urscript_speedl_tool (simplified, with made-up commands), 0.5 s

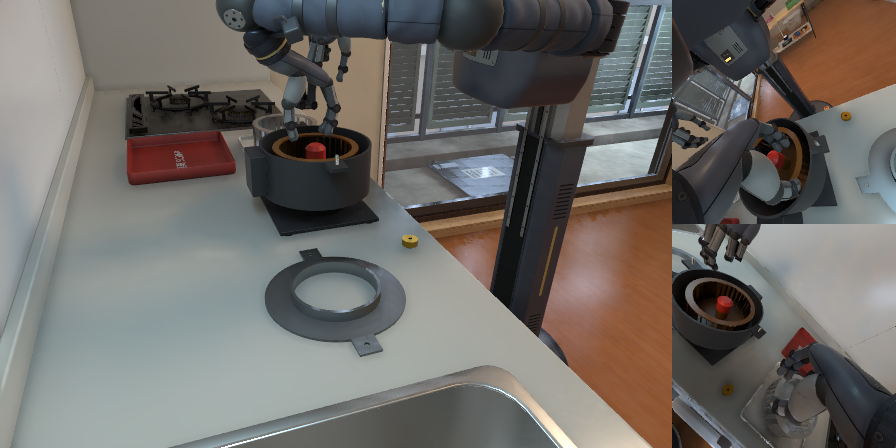R -9 250 1162, 0 100 0, -85 0 -52, 33, tips 15 23 124, 24 70 125, 7 71 126, -10 40 66, -22 39 60. L -39 267 838, 0 100 -2, -80 -1 -61, 50, tips 15 -14 124, 24 -79 125, 6 -79 125, -10 -40 66, -21 -39 59. Base. Camera 454, 1 47 88, 100 -2 0

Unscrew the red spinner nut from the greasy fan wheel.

right: speedl(in_tool([0.000, 0.000, 0.000, 0.00, 0.00, 0.00]), a=5)
right: rq_move(168)
right: set_thumb([0.000, 0.000, 0.000])
right: set_index([0.000, 0.000, 0.000])
right: set_middle([0.000, 0.000, 0.000])
right: set_ring([0.000, 0.000, 0.000])
right: set_little([0.000, 0.000, 0.000])
left: speedl(in_tool([-0.114, -0.089, 0.015, 0.01, -0.04, 1.26]), a=5)
left: rq_move(122)
left: set_thumb([0.000, 0.000, 0.000])
left: set_index([0.000, 0.000, 0.000])
left: set_middle([0.000, 0.000, 0.000])
left: set_ring([0.000, 0.000, 0.000])
left: set_little([0.000, 0.000, 0.000])
set_base([0.000, 0.000, 0.000])
